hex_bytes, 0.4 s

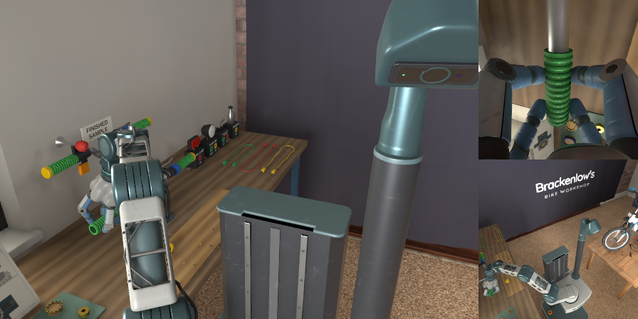R -392 614 929, -31 94 14, 32 24 -92, 44, tips 0 -32 157, 31 0 157, 0 31 157, -33 0 157. Base. Camera 1570, -1 42 91, 100 2 0

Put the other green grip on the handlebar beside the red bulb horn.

9806898047D37DC7EDD158008008008008008008008008008007F38017FF8007FD
